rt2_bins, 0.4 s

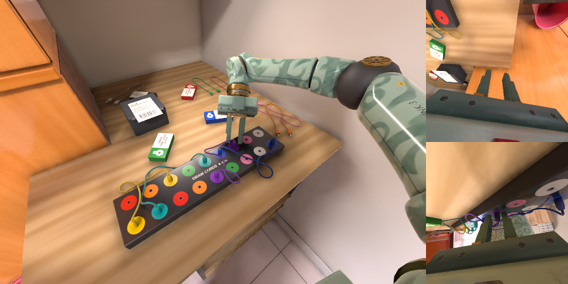R 518 -198 45, -68 34 -65, -43 -90 -4, 22. L 452 273 169, 50 -1 -87, 0 100 0, 26. Base. Head -20 47. Camera 233 -27 381, 64 -24 -73, -34 -94 0

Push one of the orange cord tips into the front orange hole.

0 138 121 140 125 121 113 196 128 128 128 128 128 128 195 128 128 128 128 128
